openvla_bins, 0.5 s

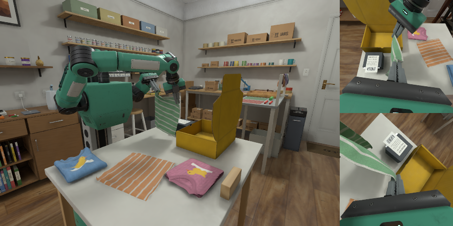R 41 -65 898, 19 81 56, 96 -28 8, 2. L -80 -143 978, 53 80 -28, -73 26 -63, 2. Base. Camera 401, 0 -97 -25

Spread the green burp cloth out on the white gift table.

131 118 128 92 69 118 12 117 143 144 140 118 112 1 128 128 128
